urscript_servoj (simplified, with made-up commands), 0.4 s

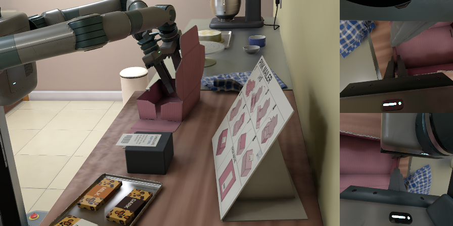R joints 102 -2 -98 67 -78 70 -106, 689 180 93, 15 27 -95, 9 95 28, 0. L joints 101 43 -103 117 -110 72 -109, 646 191 35, 42 -5 -91, -12 -99 0, 8. Torso joints 651. Base. Camera 1027 -1434 619, -22 90 -38, 98 21 -6
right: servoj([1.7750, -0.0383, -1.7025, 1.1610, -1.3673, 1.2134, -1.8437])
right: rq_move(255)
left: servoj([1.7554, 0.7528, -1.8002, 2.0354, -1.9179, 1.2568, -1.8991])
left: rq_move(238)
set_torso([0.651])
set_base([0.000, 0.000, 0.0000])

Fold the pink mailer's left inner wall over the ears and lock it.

right: servoj([1.7421, -0.0446, -1.7394, 1.1580, -1.3825, 1.1680, -1.8418])
left: servoj([1.7510, 0.7520, -1.8043, 2.0256, -1.9238, 1.2518, -1.9083])
set_torso([0.650])
